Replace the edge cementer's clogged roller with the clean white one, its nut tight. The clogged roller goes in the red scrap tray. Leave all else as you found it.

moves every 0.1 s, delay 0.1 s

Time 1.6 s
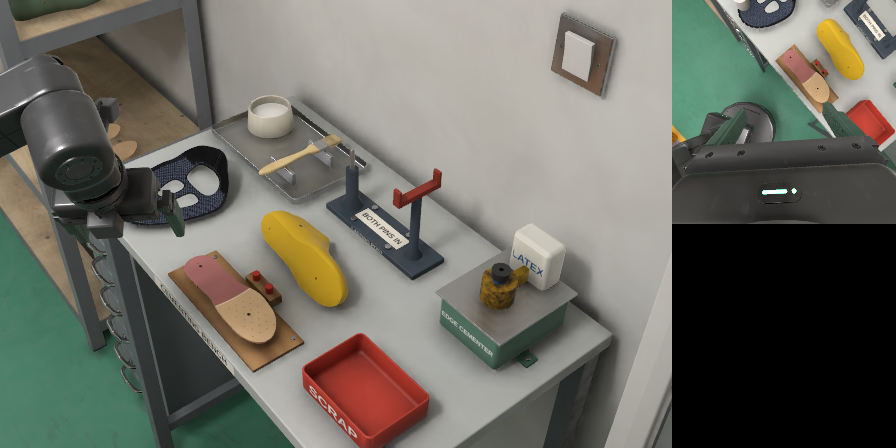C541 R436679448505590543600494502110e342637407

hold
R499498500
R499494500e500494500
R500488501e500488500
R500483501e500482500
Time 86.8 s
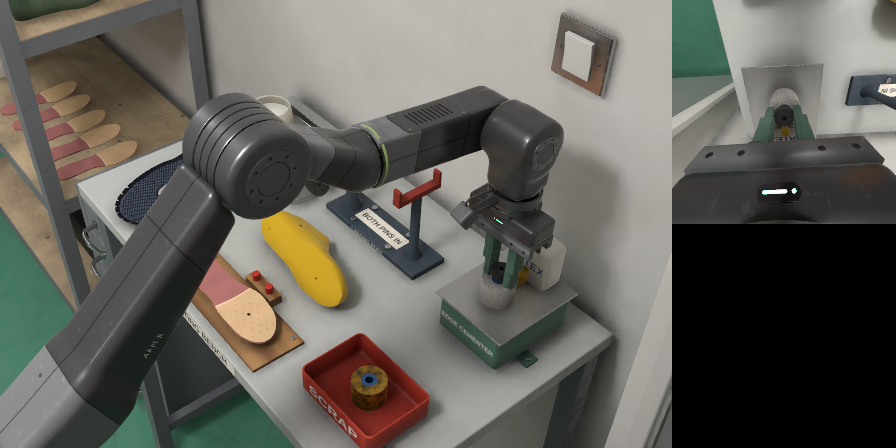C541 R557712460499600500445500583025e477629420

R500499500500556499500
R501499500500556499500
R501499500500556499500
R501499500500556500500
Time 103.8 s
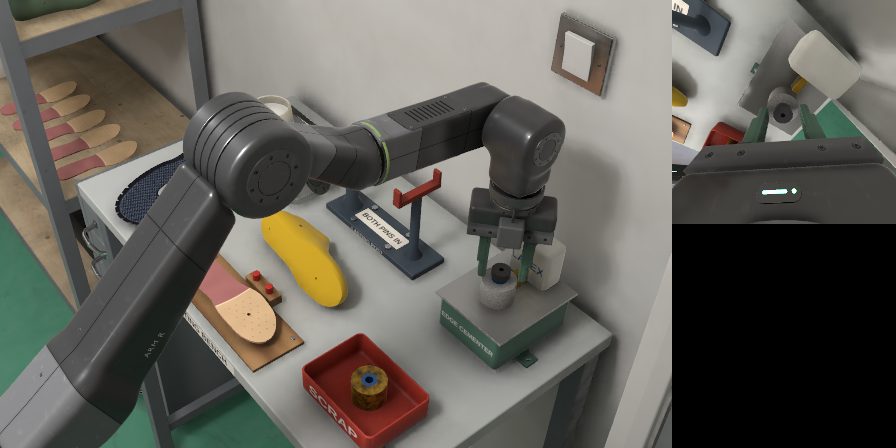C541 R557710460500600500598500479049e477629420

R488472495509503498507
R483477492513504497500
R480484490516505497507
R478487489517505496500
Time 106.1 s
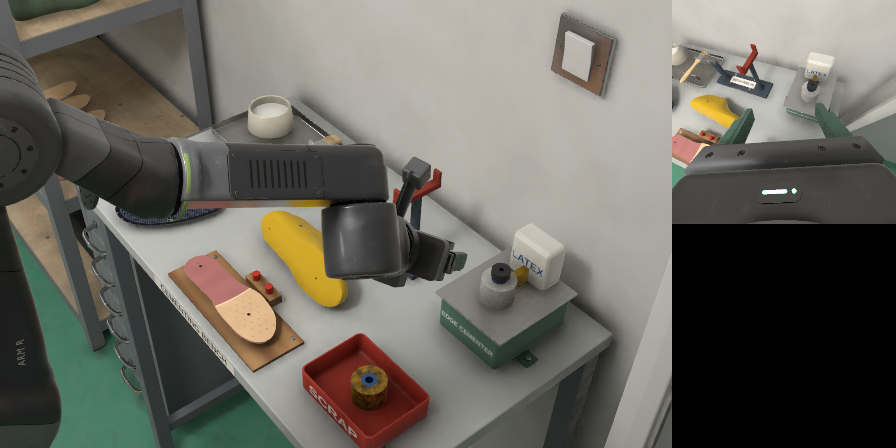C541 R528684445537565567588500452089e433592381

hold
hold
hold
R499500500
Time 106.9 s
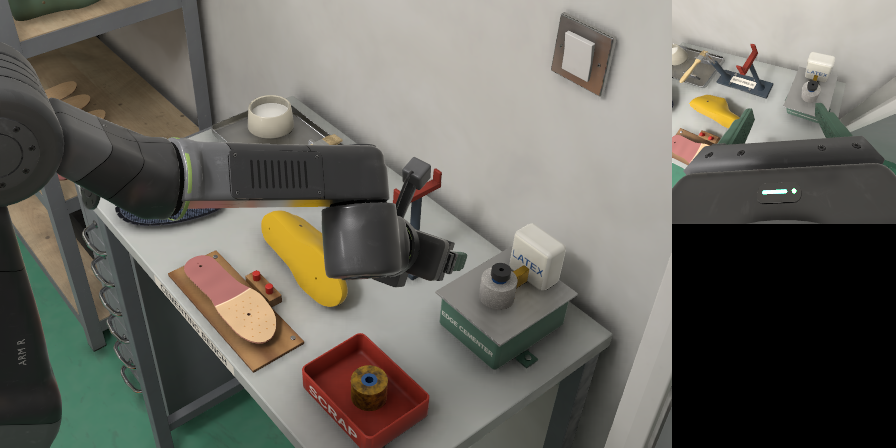C541 R528684446537565567588500452089e434592382

done
